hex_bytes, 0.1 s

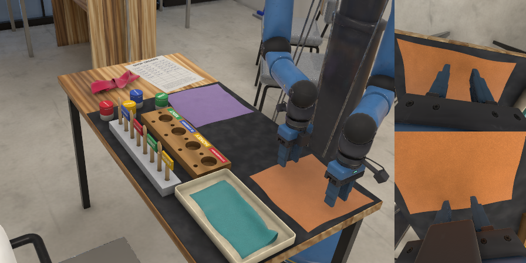R 316 748 990, -1 100 -1, -85 -1 -53, 40. L 417 748 829, -1 100 -1, -85 -1 -53, 40. Base. Camera 790, 3 56 83, 100 -6 0

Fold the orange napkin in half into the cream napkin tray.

7FA7F784E8008008009297FC7ED84C8167F9801932800800800
